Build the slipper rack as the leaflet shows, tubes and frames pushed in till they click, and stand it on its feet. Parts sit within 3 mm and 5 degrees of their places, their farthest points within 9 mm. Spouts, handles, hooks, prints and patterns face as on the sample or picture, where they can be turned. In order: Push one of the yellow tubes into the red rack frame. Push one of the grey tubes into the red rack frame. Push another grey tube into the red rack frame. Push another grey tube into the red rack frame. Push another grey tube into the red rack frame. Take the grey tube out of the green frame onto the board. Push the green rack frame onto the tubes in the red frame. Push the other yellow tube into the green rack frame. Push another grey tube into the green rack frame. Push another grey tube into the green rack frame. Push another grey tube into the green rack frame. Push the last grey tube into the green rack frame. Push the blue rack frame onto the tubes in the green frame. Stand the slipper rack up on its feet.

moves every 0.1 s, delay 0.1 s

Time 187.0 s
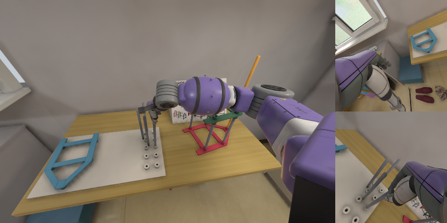C538 R484591349498600503458496591000t515536624i516560625m506544571r490540563e571548321 L373555209500600501556500417096t515512623i521394624m504394625r487393622e409563147 E466538

R501481500m500500497
R502471501m500500497r500500497
R507461503
R515456507m500500497r500501497e512479498
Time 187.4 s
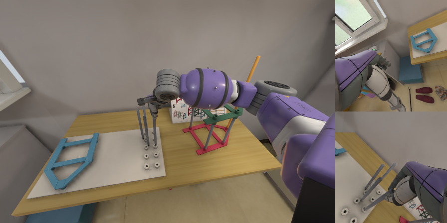C538 R484582349498600504458496591000t515537624i516560625m507544568r490540560e571545321 L373555209500600501556500417096t515512623i521394624m504394625r487393622e409563147 E466538

R525454512
R533458516m500500497r500501498
R537464517500499500500
R540463518
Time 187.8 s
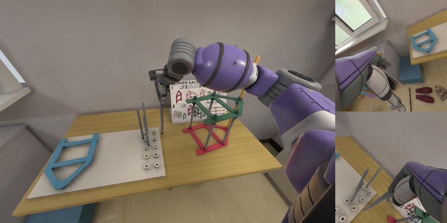C538 R497563355498600504458496590000t515537624i516560625m507544564r490542557e580536318 L373556209500600501556500417096t515512623i521394624m504394625r487393622e409564147 E466538

R540463518m500501498r500501499
R539463517
R538463516
R538463515
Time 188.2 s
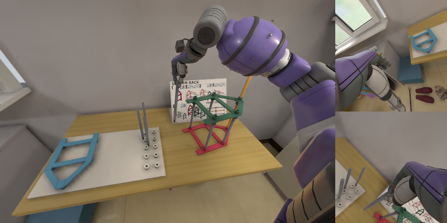C538 R513547362498600504457496590001t515537624i516560625m507545562r490542556e589531312 L373556209500600501556500417096t515512623i521394624m504394625r487393622e409564147 E466538

R538462516
R539462517500499499500
R538465518
R540467521
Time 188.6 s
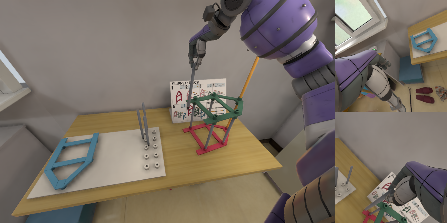C538 R528533369498600504456496590001t515537624i516560625m507545562r490542556e591529311 L373556209500600501556500417096t515512623i521394624m504394625r487393622e409564147 E466538

R540472525500500500500
R541477528e495490504
R542482532
R541487535
